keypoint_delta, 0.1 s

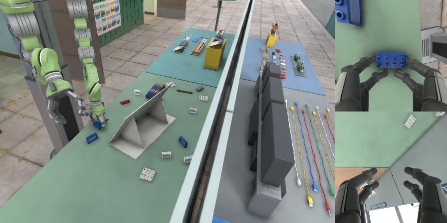R -352 523 625, 45 67 -59, 89 -34 29, 60, tips 18 -38 146, 18 38 147, -18 38 147, -18 -38 147. L -380 861 974, 0 100 0, -82 0 58, 58, tips 18 36 146, 18 -38 146, -18 -15 142, -18 15 142. Base. Camera 880, 3 61 79, 100 -5 0

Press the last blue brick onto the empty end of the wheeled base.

R500500500504499501496502498t500500500i500500500m500500500r500500500 L500500500513500491487500509t500464486i500551477m500528484r500472485 B500500500
